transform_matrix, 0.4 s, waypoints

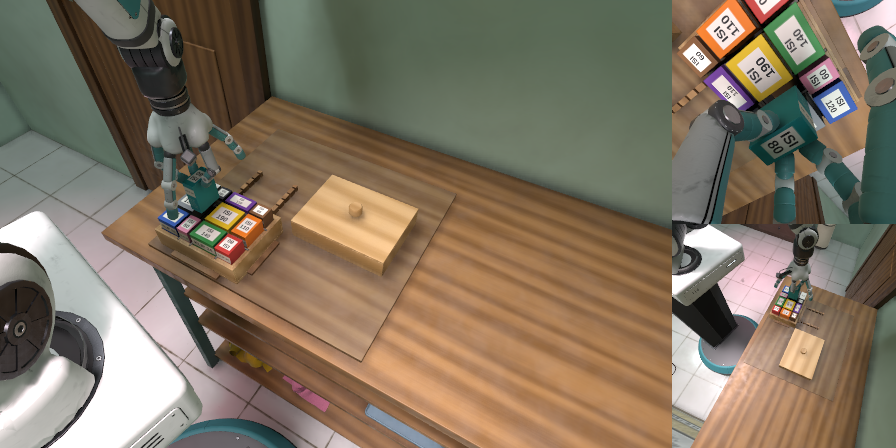R 400 286 163, 1 0 -100, -21 98 0, 25, tips 0 -20 146, 89 -29 145, 12 17 146, -11 17 146, -91 -29 144. Base. Camera 149 -304 685, 48 46 -75, 68 -73 -1
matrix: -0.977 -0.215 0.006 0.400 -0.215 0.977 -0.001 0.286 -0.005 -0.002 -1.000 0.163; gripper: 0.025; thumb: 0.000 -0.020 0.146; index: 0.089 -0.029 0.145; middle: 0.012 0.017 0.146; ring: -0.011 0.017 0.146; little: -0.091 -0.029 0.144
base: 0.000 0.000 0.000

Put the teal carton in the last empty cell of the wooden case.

matrix: -0.974 -0.221 0.052 0.398 -0.223 0.974 -0.040 0.287 -0.041 -0.050 -0.998 0.147; gripper: 0.010; thumb: 0.000 -0.013 0.143; index: 0.089 -0.029 0.146; middle: 0.010 0.012 0.144; ring: -0.008 0.011 0.143; little: -0.091 -0.029 0.145
base: 0.000 -0.001 0.000
